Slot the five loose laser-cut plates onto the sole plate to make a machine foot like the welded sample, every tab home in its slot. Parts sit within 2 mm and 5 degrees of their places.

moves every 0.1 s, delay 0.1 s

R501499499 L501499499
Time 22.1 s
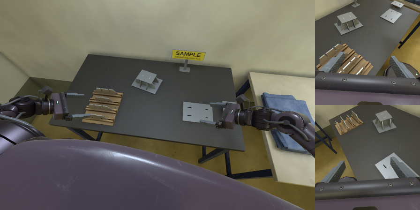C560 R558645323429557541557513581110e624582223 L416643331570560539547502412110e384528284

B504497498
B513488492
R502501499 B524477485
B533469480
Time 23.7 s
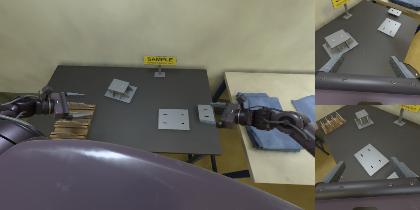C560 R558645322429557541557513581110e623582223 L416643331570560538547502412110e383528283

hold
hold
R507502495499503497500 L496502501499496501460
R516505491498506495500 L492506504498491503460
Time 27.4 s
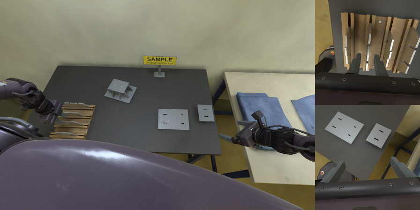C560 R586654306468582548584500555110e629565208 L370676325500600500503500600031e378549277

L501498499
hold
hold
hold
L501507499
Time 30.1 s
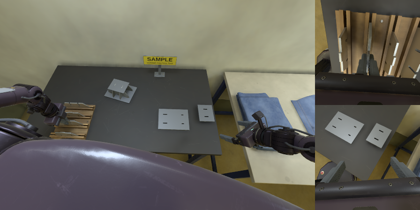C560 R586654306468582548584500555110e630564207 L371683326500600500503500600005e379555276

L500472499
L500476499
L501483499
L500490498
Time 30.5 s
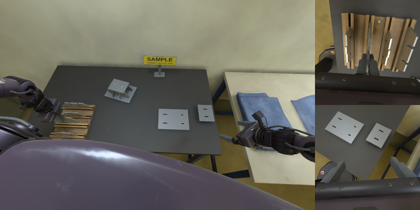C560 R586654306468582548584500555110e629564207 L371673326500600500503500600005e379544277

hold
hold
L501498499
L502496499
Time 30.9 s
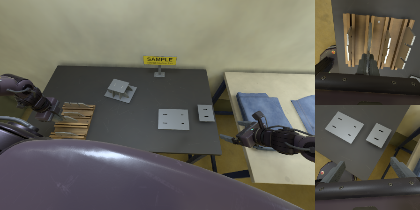C560 R586654306468582548584500555110e629564207 L371671325500600500503500600005e379544277

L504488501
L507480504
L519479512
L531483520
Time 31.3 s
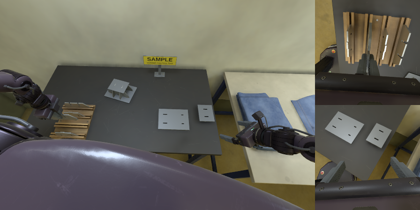C560 R586654306468582548584500555110e629564207 L375665329500600500503500600005e379540278

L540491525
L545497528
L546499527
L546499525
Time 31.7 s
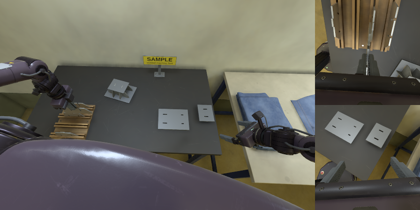C560 R586654306468582548584500555110e629564207 L393663341500600500503500600000e379557278

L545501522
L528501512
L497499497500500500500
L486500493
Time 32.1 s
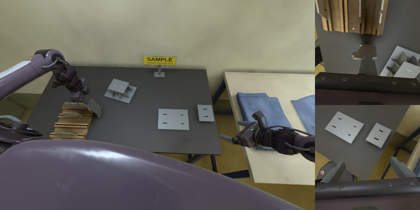C560 R586654306468582548584500555110e628564207 L403662347500600500503500600000e382568280

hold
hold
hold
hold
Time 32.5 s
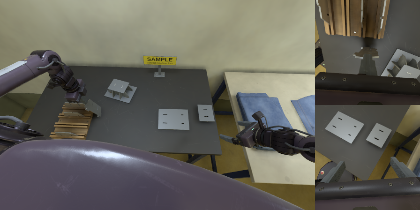C560 R586654306468582548584500555110e629564208 L402662347500600500503500600000e382567281

L501501498
L502502497
L505502497
L508502497
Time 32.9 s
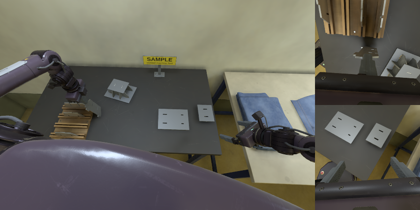C560 R586654306468582548584500555110e629564207 L403662347500600500503500600000e382567281

L511502497
L514502497
L515502495
L514503492
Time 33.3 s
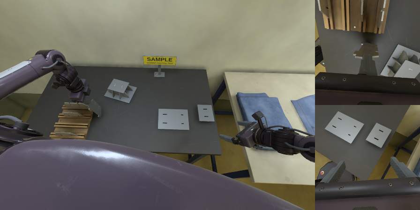C560 R586654306468582548584500555110e629564207 L408662346500600500503500600000e383569281

L515503489
L516504485
L516505483
L516506483
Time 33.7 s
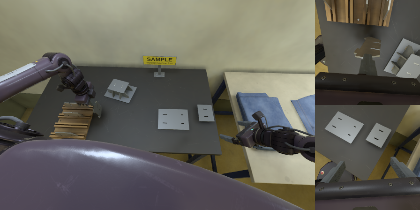C560 R586654306468582548584500555110e629564208 L416663341500600500503500600000e382569280

L516507485
L516506488500500500540
L514501493500500500540
L513495497500500500540
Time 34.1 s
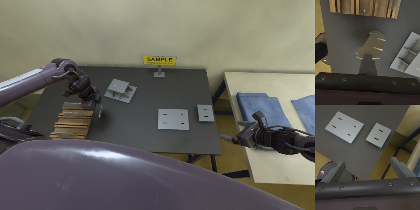C560 R586654306468582548584500555110e629564207 L423664337500600500503500600000e383571280

L512493498500500500540
L510493498500500500540
L506496498500500500540
L502498499500500500540
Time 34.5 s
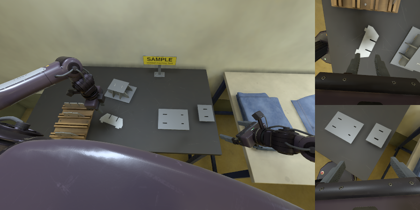C560 R586654306468582548584500555110e629564207 L427662336500600500503500600050e384572281

L500499499501500500531
hold
hold
hold
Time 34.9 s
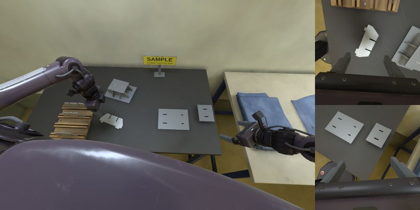C560 R586654306468582548584500555110e629564207 L427662336500600501503499600081e384572281

hold
L499500498
hold
L499500499
L499500499
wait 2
L506504498499504499500
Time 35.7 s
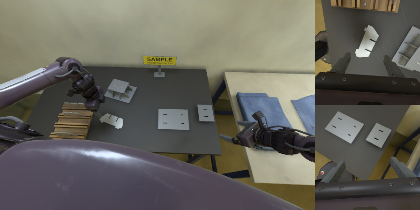C560 R586654306468582548584500555110e629564207 L427662336500600501503499600081e384572280

L512510497499508499500
L514515497500512499500
L512518498500515499500
L505521499500516500500
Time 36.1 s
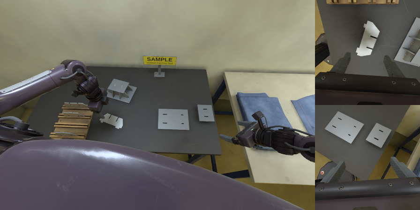C560 R586654306468582548584500555110e629564207 L431668336501600500518500598081e386578282

L499524499500515501500
L498530499501509501500
L499535499501503500500
L499531498
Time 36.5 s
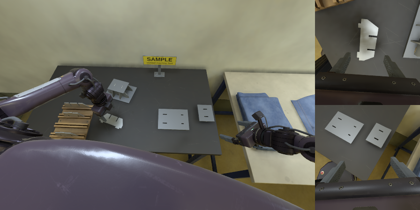C560 R586654306468582548584500555110e629564207 L432680336500600499535501594081e390584282

L499522499
L500511499
L500503499
hold
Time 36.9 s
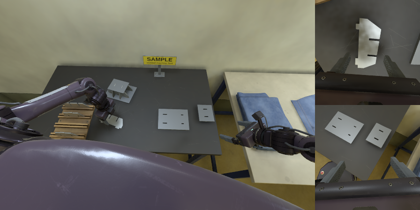C560 R586654306468582548584500555110e629564207 L432688336500600500535500594081e392587281

hold
L500507499
L500516499
L500520499
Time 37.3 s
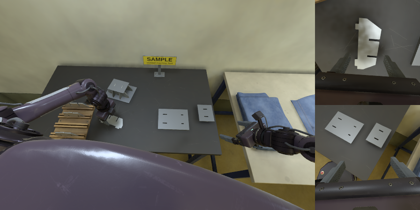C560 R586654306468582548584500555110e629564207 L432692336500600500535500594081e393589282

L499519500
L500515500
L500510499
L500507499
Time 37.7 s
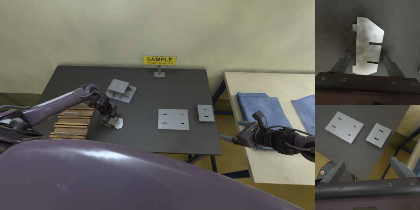C560 R586654306468582548584500555110e629564207 L432699336500600500535500594081e395592282

L499505499
L500502500
L500501500
hold
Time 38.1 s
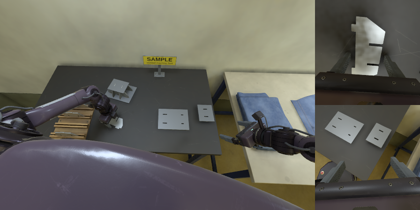C560 R586654306468582548584500555110e629564207 L432701336500600500535500594081e396593282

hold
hold
L500499499500501500460
L500499499500501500460
L500499499500500500460
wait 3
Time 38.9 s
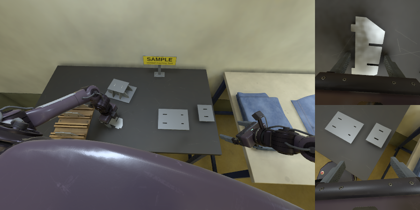C560 R586654306468582548584500555110e629564207 L432701336500600500535500594081e396593282

hold
L500500499500500500460
L499500499500500500490
L499500499500500500490
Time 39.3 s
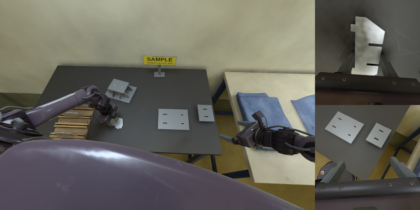C560 R586654306468582548584500555110e629564207 L432701336500600500535500594060e396593282

L499497499500500500490
L500492499
L500486500
L500482499
L500477499
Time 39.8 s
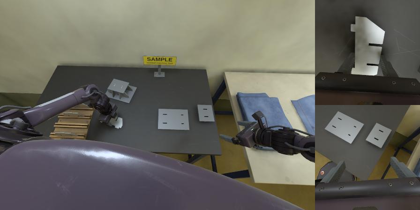C560 R586654306468582548584500555110e629564207 L432697336500600500535500594060e394590281

L500472499
L500471499
L500475499
L500484499
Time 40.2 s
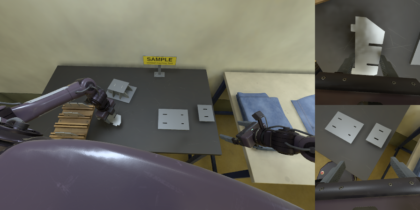C560 R586654306468582548584500555110e629564207 L432686336500600500535500594060e390585282

L500492499
hold
hold
hold
R497494502498501502460 L506495499501502500500
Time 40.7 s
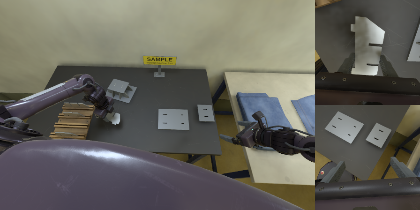C560 R586654306468582548584500555110e629564207 L432683336500600500535500594060e390584281

R495488507496501505460 L513491500502504500500
R492483512493502507460 L521486500504507500500
R490479515491503510500 L528482501505510500500
R487474519489503512500 L536478501505512500500
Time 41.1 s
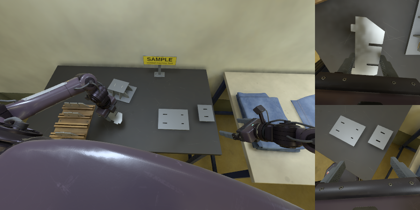C560 R583648310463582543585511552110e629569213 L439679336501600504543496590060e391585283

R485470521488504513500 L542475501506514499500
R484469522488504513460 L544473501507515498500
R485468522489504514460 L545473500506515497500
R484468521489504514465 L545473500506515497500e514504517
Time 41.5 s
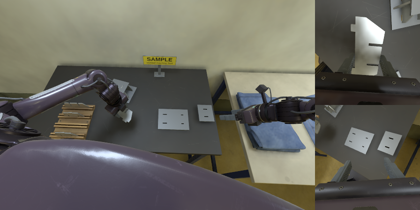C560 R576636320448580531582537543064e626575227 L457669337504599513561487578060e395587286

R484468521489503514500e492501539 L545472500507515497500e515499521
R484468522489503515500e494492539 L545472500506514497500e515495524
R484467522490504515500e494487536 L546473500506514496500e517491527
R484468522490504514500e493486533 L545473500506515496500e517489527
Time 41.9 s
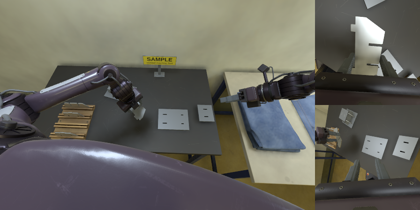C560 R569622330432571521573561530037e623573242 L477657338512597520576478561060e401585296

R485469521491504514500e492485532 L545472499505515496500e519489527
R487472518492503513500e492486527 L545472500505515495500e522492524
R490477514494502510500e493488522 L546471499505515495500e522492522
R493484510496502507500e494491516 L545472498505515495500e523491521
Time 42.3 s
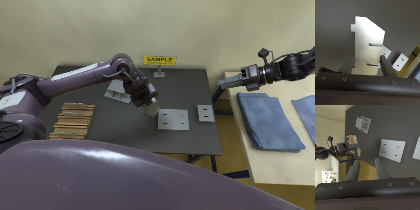C560 R563609339420558516560578517037e621567253 L497645338524594524586468540060e410581306

R495489506497502505500e496494511 L546472499505515494500e524494518
L546472499504515494500
R499498499 L545471499504515494500
L545471499504514493500
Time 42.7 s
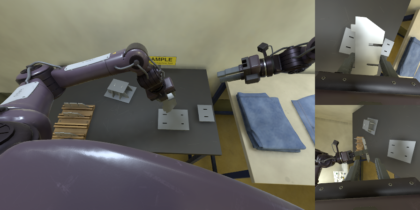C560 R562605341417554515556582512037e620565255 L518634338537590523590459517060e421579314

L545472498503514493500
L542473498503514494500
L539475498503513494500
L531479498502510495500
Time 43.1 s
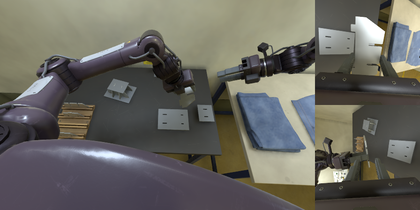C560 R562605341417554515556582512037e620565254 L537622338549585517587451495060e432577318

L522484498501508496500
L514488498501505497500
L509492498500503498500
L504495499500502499500
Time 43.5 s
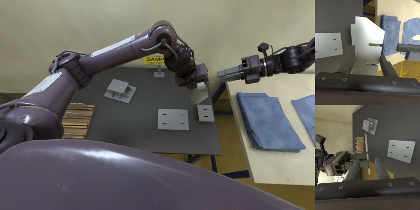C560 R562605341417554515556582512037e620565254 L547617338555582513583447485060e437576320

hold
L498498499501500499500
hold
hold
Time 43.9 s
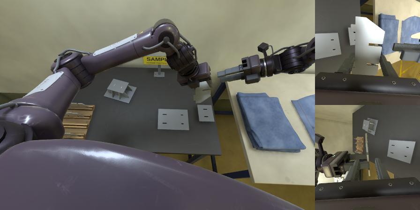C560 R562605341417554515556582512037e620565254 L548616338556582512582446484060e437576320

hold
L498499499
R497499499
R496498499
hold
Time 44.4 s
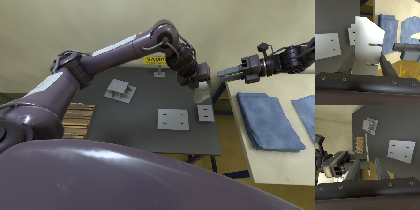C560 R561605342417554515556582512037e619565255 L548616338556582512582446484060e437576320

R497499498
hold
hold
R493503500e497499505
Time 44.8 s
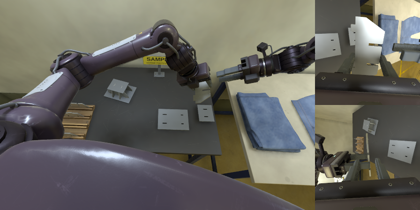C560 R561605341417554515556582513037e620566254 L548616338556582512582446484060e437576320

R486508501e497498506
R483510502e495502507
R482510502e494505508
R482510502
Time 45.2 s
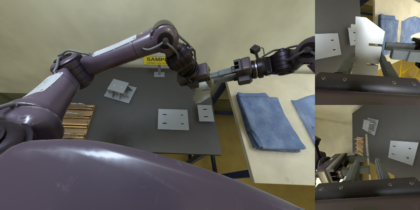C560 R555610343417554515556582512037e619567256 L548616338556582512583446484060e437576320

R483510502
R485510501
R486507501
R491504500
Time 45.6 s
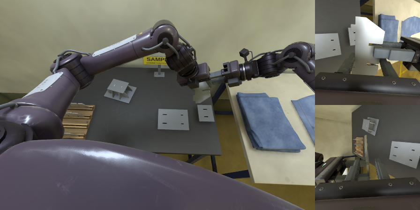C560 R549614344417554515556582512037e616569258 L548616338556582512582446484060e438576320

hold
hold
R499498499500500500464
hold
hold
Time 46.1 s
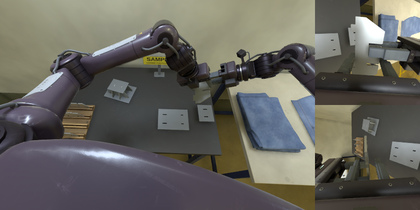C560 R548614344417554515556582512037e616570258 L548616338556582512582446484060e437576320

hold
R499499498
hold
hold
